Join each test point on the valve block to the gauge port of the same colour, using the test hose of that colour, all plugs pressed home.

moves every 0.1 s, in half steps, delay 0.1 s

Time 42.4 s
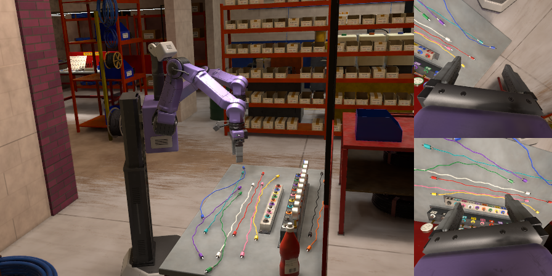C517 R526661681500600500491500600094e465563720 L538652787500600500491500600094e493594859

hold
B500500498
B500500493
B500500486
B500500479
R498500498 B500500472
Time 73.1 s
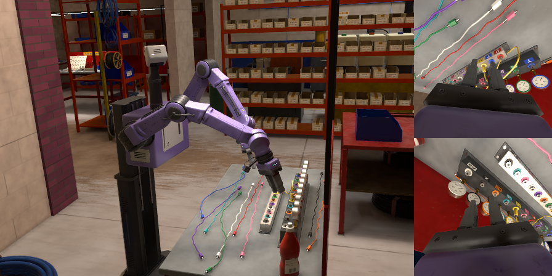C517 R563678618532594485451530582027e470601648 L552686722521596481591488540027e494571765

R457540393472472536500 L520510561545522511500
R439546402472472534500 L524528555545522511500
R430552408472474534500 L523542549545522511500e535544460
R426554415474474534500 L521550545545522511500e544550463
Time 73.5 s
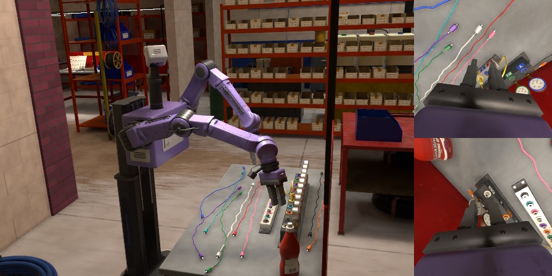C517 R556684600516595475432529568027e472611645 L555688731514599504596486524027e497575759

R423556421474474536500 L519552541545524511500e552554473
R421558429474472536500 L518554537545524509500e552556475
R414560438474472536500 L516556533545524509500e555562476
R410562448474472536500 L514556529543524509500e553566479
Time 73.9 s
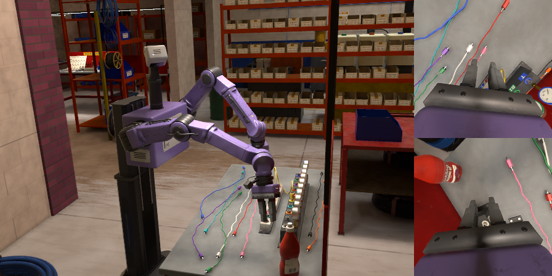C517 R545692588504593464420524554027e472613643 L558695737509596525599488509027e503582756

R409560460474474534500 L512554523543524509500e549568481
R414558474474474534500 L507550520541526509500e545570481
R427552491474474534500 L505544514541526507500e537568480
R442546502476474534500 L505536512538526505500e527562478
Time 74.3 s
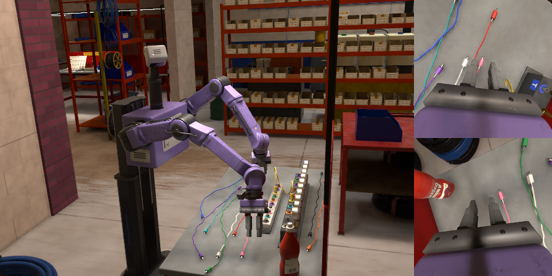C517 R530702580493586450408514538027e472612643 L560704741509588546600494493027e512593752

R458534509482480527500 L502526506530522502500e519550483
R470524508487486519500 L502516504522516503500e513536489
R482512505493492511500 L500510502512510501500e510522497
R490506503 Le510512503
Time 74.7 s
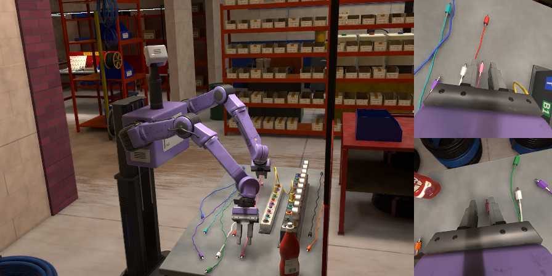C517 R522709581486578439403502524027e475612649 L561710743514578562598500478027e517603749

R496502502498498502500
hold
hold
L500500500
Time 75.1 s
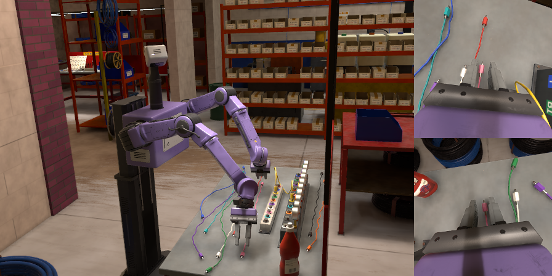C517 R521710581486577437403500522027e475612650 L561710743514577562597500477027e517604750

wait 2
R502514500 L500512500502500500500
R502526500500502500500 L500526500
R502540500 L500538500
R500542500500502502500 L502542500500502498500
